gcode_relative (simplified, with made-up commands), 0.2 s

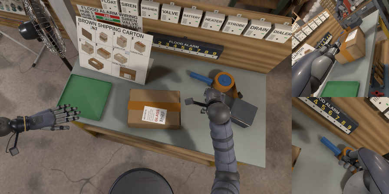R 514 -329 207, 1 -1 -100, 93 -37 2, 70, tips 15 4 124, 21 89 125, 4 89 125, -12 90 122, -27 90 109. L 446 308 179, 11 -36 -93, -27 89 -38, 30, tips 55 -104 75, 27 -144 97, 4 -153 102, -18 -145 98, -40 -123 85. Base. Camera 237 -58 992, 37 -1 -93, -4 -100 -1

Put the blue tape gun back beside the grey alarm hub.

M2
